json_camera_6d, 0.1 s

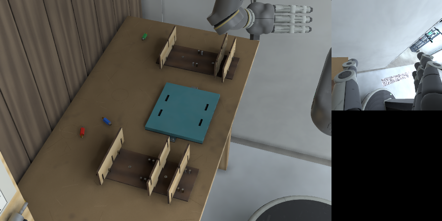R 380 -297 1541, 75 -10 65, 66 14 -74, 152, tips 0 -92 176, 30 90 178, 0 90 178, -30 90 178. Base. Camera 2083, -3 -67 -74
{"arm": {"position": [0.380, -0.297, 1.541], "rotation": [0.013, -0.985, -0.171, 0.656, 0.137, -0.742], "gripper": 0.152, "thumb": [0.000, -0.092, 0.176], "index": [0.030, 0.090, 0.178], "middle": [0.000, 0.090, 0.178], "ring": [-0.030, 0.090, 0.178]}, "base": [0.000, 0.000, 0.000]}

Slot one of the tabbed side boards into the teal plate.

{"arm": {"position": [0.381, -0.296, 1.540], "rotation": [0.013, -0.985, -0.173, 0.657, 0.139, -0.741], "gripper": 0.152, "thumb": [0.000, -0.092, 0.176], "index": [0.030, 0.090, 0.178], "middle": [0.000, 0.090, 0.178], "ring": [-0.030, 0.090, 0.178]}, "base": [0.007, 0.000, -0.022]}
